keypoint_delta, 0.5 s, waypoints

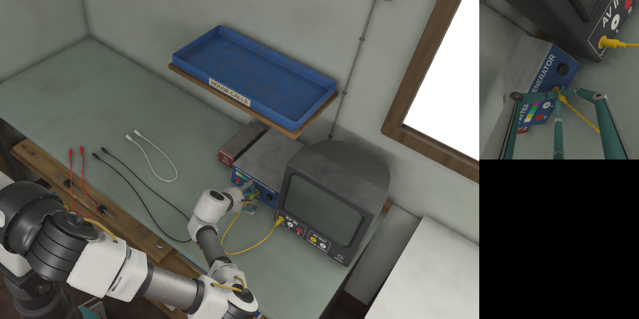R 145 1240 951, 49 61 62, -37 79 -48, 7, tips 0 -8 197, 10 5 198, -10 4 198. Base. Camera 1283, 6 74 67, 100 -8 0

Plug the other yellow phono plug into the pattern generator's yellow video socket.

R488503512520501479531489482t500501500i492497497m508497497 B500500500
